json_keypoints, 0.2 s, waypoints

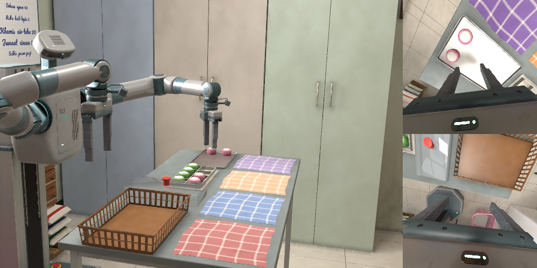R 403 -332 202, 0 0 -100, 0 -100 0, 128. L 625 422 67, 0 -1 -100, 66 -75 1, 62. Base. Camera 1005 -1646 569, -20 96 -21, 98 20 2
{"right": {"points": [402.9, -331.9, 321.7, 402.6, -257.8, 201.8, 402.6, -405.8, 201.6]}, "left": {"points": [625.0, 423.2, 187.5, 652.3, 391.2, 67.8, 597.8, 453.2, 67.2]}, "base": [0.0, 0.0, 0.000]}

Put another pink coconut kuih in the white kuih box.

{"right": {"points": [403.0, -331.7, 321.7, 402.7, -257.7, 201.7, 402.8, -405.7, 201.7]}, "left": {"points": [622.2, 470.1, 184.4, 649.0, 439.4, 64.3, 594.6, 501.3, 64.6]}}
